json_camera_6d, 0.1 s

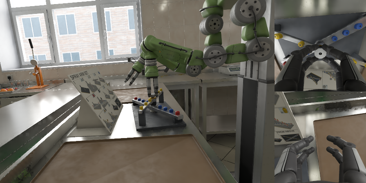R -55 -68 1229, -54 80 24, 12 -21 97, 35, tips 18 -25 147, 18 25 147, -18 26 147, -18 -25 147. L 81 13 960, 7 98 20, -1 21 -98, 7, tips 19 11 145, 18 -11 146, -18 -12 146, -18 12 145. Base. Camera 327, -7 -98 -20
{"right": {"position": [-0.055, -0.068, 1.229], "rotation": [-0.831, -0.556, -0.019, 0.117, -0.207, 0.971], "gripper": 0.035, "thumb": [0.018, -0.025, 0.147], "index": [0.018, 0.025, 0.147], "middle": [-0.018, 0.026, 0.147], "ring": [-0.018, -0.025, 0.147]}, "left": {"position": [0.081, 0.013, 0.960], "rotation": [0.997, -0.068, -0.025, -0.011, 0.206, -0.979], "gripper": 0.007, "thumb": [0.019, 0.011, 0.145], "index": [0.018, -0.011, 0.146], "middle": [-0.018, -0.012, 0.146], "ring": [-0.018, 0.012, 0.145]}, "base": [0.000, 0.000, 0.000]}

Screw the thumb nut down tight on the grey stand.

{"right": {"position": [-0.055, -0.068, 1.228], "rotation": [-0.830, -0.558, -0.019, 0.117, -0.206, 0.971], "gripper": 0.034, "thumb": [0.018, -0.026, 0.147], "index": [0.018, 0.026, 0.147], "middle": [-0.018, 0.026, 0.147], "ring": [-0.018, -0.025, 0.147]}, "left": {"position": [0.082, 0.012, 0.960], "rotation": [0.884, 0.031, -0.467, -0.462, 0.215, -0.860], "gripper": 0.000, "thumb": [0.018, 0.010, 0.144], "index": [0.018, -0.006, 0.144], "middle": [-0.018, -0.009, 0.144], "ring": [-0.018, 0.009, 0.144]}, "base": [0.000, 0.000, 0.000]}
